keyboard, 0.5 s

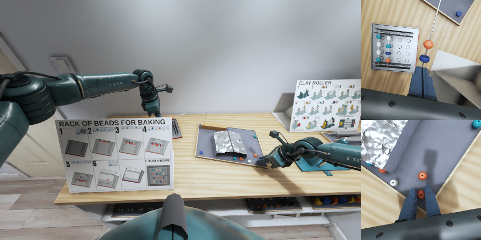R 384 547 339, -23 92 33, 81 0 58, 16. L -96 400 464, 20 98 3, 13 0 -99, 1. Base. Camera 571, 0 65 76, 100 0 0

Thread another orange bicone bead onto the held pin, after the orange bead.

R> a34 r47 w15 k4 e4 j8 x3 L> x1
